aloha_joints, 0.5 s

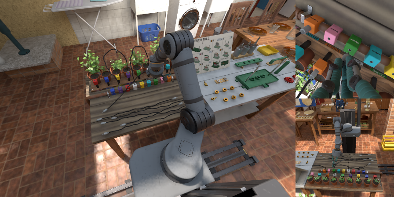R joints 43 -50 40 108 -77 18 4, 677 -123 106, 47 -20 -86, -79 34 -51, 10. Torso joints 765. Base. Head -17 54. Camera 10 147 790, 56 -17 -81, -29 -96 0
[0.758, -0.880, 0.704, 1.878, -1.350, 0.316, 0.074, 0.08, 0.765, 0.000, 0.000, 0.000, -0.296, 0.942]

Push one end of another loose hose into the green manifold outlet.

[0.862, -0.992, 0.773, 1.824, -1.434, 0.291, 0.192, 0.00, 0.765, 0.000, 0.000, 0.000, -0.295, 0.942]
